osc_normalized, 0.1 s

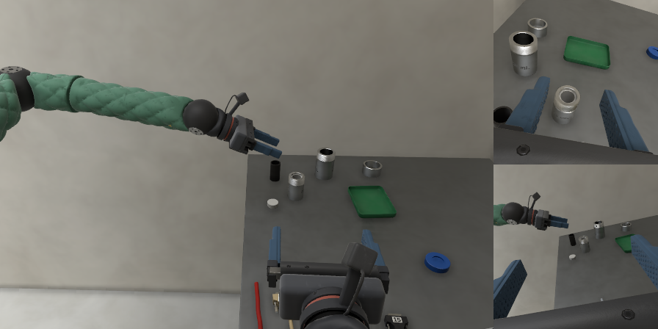R 612 -143 295, 60 80 -7, 80 -60 3, 110. L 854 294 160, 78 -45 -42, -50 -87 0, 54. Camera 312 -429 658, 45 72 -52, 85 -53 0

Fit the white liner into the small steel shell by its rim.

done
